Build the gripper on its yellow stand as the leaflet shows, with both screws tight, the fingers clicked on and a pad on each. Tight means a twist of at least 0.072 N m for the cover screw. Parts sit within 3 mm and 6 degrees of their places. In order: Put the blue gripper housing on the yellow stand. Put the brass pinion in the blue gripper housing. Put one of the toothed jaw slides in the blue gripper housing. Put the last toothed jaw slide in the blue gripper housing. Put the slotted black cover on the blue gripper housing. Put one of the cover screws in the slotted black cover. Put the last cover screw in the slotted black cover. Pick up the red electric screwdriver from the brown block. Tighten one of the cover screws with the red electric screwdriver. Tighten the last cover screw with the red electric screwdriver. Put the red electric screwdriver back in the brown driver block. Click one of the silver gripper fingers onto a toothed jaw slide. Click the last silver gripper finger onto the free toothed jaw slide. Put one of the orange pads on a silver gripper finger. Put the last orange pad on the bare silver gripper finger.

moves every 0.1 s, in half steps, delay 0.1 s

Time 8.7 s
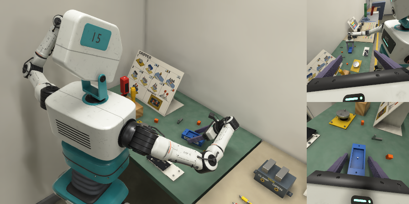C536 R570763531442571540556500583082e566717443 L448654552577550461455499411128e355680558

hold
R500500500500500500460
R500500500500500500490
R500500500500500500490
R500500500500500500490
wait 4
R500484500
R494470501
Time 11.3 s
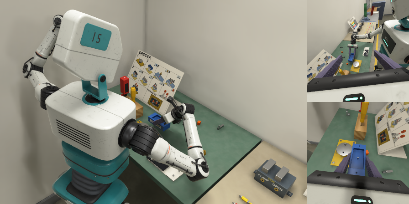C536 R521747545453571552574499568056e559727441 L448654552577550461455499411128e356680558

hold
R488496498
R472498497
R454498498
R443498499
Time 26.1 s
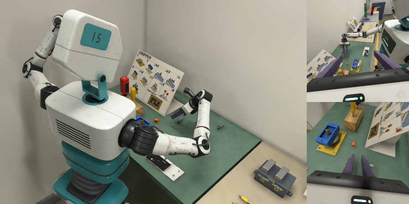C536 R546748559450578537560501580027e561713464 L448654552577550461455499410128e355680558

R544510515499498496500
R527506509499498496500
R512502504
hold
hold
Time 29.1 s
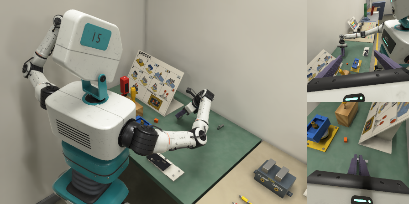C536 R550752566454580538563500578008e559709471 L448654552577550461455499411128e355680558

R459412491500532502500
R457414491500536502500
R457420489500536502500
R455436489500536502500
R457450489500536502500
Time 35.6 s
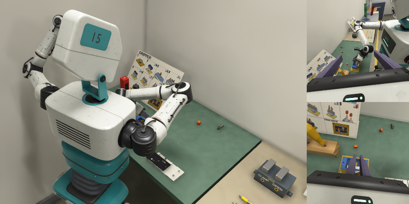C536 R506739546546578543568500427014e544666495 L448653552577550461455499411128e355680558

R607512506503500496500
R609512506505500495500
R609514504505500495500
R607514504503500496500
R609512504503502496511
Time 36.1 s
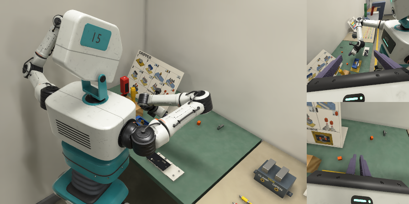C536 R536743547549575545568500426014e562666478 L448653552577550461455499410128e355680558

R609512504505502495500
R609512506505500495500
R607512504503500496500
R607512504503500496500
R609512504505500495500e518506454
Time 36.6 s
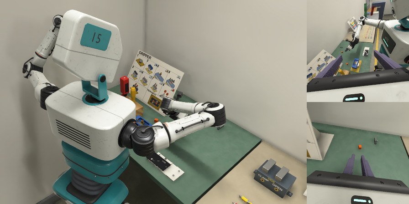C536 R567746549552572547567500426025e573669461 L448654552577550461455499410128e355680558

R609512506505500495500e512502465
R607510506505500497500
R601510505505500497500
R591510503503502496500
R571508502503502496500
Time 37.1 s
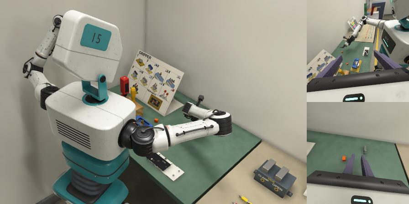C536 R596750550554568549567500426025e576671451 L448654552577550461455499411128e356680558

R550506502
R530504501
R512502500
R502500500
hold
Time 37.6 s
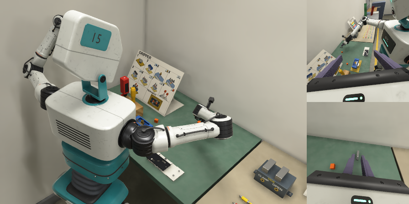C536 R609751550556566550566500425025e577673450 L448654552577550461455499411128e356680558

hold
hold
hold
R498500500
Re500496502
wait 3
R509512508
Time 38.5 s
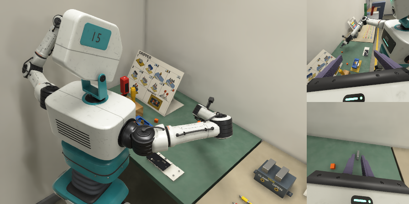C536 R608751550556566550566500425025e577673450 L448654552577550461455499411128e355680558

R518524513
R523532518500500498500
R523532518
R518526515
R512520512
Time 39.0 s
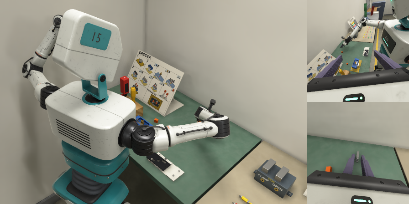C536 R613758554556566550566500425025e575677454 L448654552577550461455499410128e355680558

R507512507
Re499498506
hold
hold
hold
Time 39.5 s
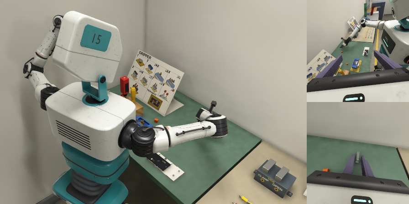C536 R615761556556566550566500425025e575679457 L448654552577550461455499411128e356681558

R500500498500500500475
hold
R500500500
hold
hold
hold
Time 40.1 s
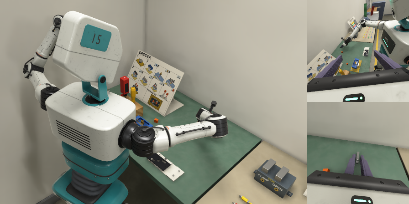C536 R615760555556566550566500425009e575678457 L448654552577550461455499411128e356681558

hold
hold
R498482500
R494464501500498500500
R470458499500486500500
R444462497500474500500e511468459
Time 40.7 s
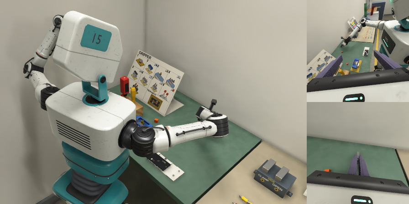C536 R614757556556566550567500426007e575676455 L448654552577550461455499411128e356681558

R428464496500468500500
R417466496500464500500
R414470494500462500500e510494449
R414472494500462502500
R414478494500462502500
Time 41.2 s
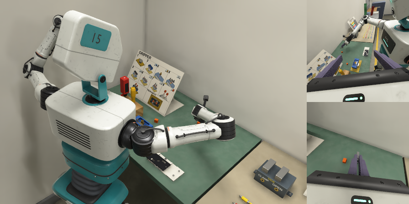C536 R594747554539566565586499449007e578671443 L448654552577550461455499411128e356680558

R412480495502460500500
R412482493500462500500e503500468
R414482492500462500500e502496474
R412484492500462502500e498482488
R414486492500462500500e500488490
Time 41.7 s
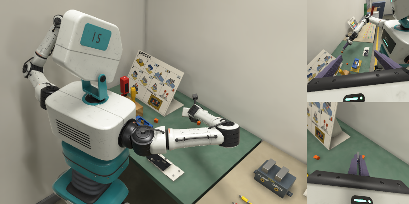C536 R570741552513566574599500483007e579669434 L448653552577550461455499411128e355680558

R412486492500462500500e499494492
R413486490500462502500e498490500
R413490488500462500500e497492506
R413490490500460500500e498494510
R413494490500460500500e500500512
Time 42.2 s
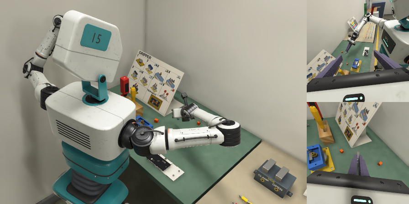C536 R546737549486566574598500519007e579666433 L448654552577550461455499411128e356680558

R413496488500462500500
R413500486500462500500
R413500486500462500500
R421500487500466500500
R433502489500470500500
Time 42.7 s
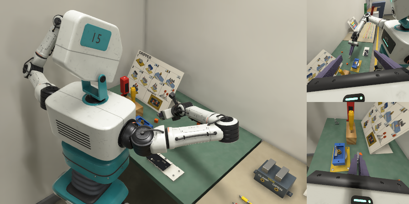C536 R522736546460566564585500553007e578666438 L448654552577550461455499411128e356680558

R451502490500476502500
R467502492500484502500
R484502497502492500500
hold
R500500500
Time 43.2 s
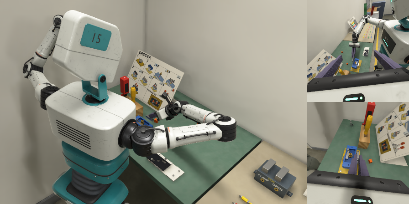C536 R510737544449566555573500568007e578670443 L448654552577550461455499411128e356680558

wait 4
R502500500
hold
hold
hold
R484500497498500500500
R468504497
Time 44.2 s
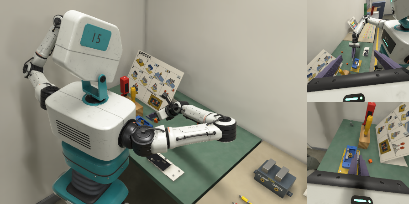C536 R510737544449566555573500568007e578670443 L448654552577550461455499411128e356680558

R468510499498500500500
R476514498498498502500e494490521
R488516498e495498517
R496516499e499504508
R498510500e499504504
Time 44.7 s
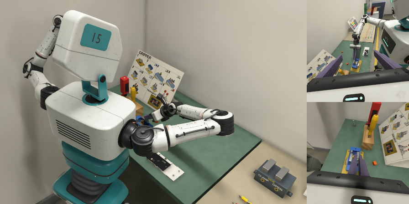C536 R504740543448566554573501569007e577668448 L448654552577550461455499411128e356680558

R500504500e500504500
hold
hold
hold
R500502500
R500506500
